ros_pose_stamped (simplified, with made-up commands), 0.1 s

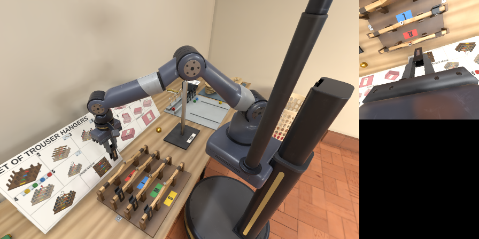R 393 522 211, 0 0 -100, -27 96 0, 23. Base. Camera -173 708 776, 55 -58 -60, -71 -71 4
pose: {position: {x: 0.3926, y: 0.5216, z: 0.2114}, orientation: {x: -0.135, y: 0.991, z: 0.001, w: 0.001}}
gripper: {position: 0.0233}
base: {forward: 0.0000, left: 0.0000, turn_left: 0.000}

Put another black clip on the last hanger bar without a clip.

pose: {position: {x: 0.3642, y: 0.5738, z: 0.1969}, orientation: {x: -0.136, y: 0.991, z: 0.004, w: 0.001}}
gripper: {position: 0.0002}
